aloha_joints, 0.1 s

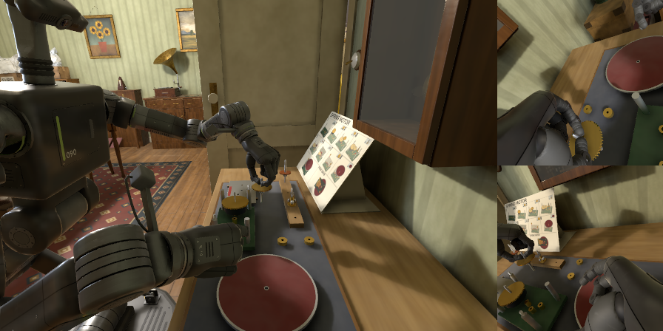R joints 26 31 11 102 81 -83 22, 496 -242 146, -11 81 -57, 99 14 0, 47, tips 15 4 124, 16 89 125, 6 44 74, -10 40 66, -22 39 60. L joints 72 19 -56 88 55 -70 12, 587 -8 138, 7 -6 -100, -71 70 -9, 0, tips 18 -36 106, 20 -53 108, 6 -44 64, -10 -42 57, -22 -41 52. Torso joints 203. Base. Camera 568 -627 431, -3 94 -35, 100 2 -3
[1.262, 0.338, -0.985, 1.543, 0.953, -1.230, 0.202, 0.00, 0.018, -0.036, 0.106, 0.020, -0.053, 0.108, 0.006, -0.044, 0.064, -0.010, -0.042, 0.057, -0.022, -0.041, 0.052, 0.461, 0.545, 0.192, 1.781, 1.415, -1.451, 0.380, 0.49, 0.015, 0.004, 0.124, 0.016, 0.089, 0.125, 0.006, 0.044, 0.074, -0.010, 0.040, 0.066, -0.022, 0.039, 0.060, 0.203, 0.000, 0.000, 0.000]

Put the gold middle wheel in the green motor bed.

[1.203, 0.380, -1.001, 1.767, 0.888, -1.303, 0.356, 0.00, 0.018, -0.039, 0.104, 0.020, -0.049, 0.106, 0.007, -0.045, 0.064, -0.010, -0.042, 0.058, -0.021, -0.041, 0.052, 0.461, 0.545, 0.192, 1.780, 1.415, -1.451, 0.380, 0.49, 0.015, 0.004, 0.124, 0.016, 0.089, 0.125, 0.006, 0.043, 0.075, -0.010, 0.040, 0.067, -0.021, 0.039, 0.059, 0.203, 0.000, 0.000, 0.000]
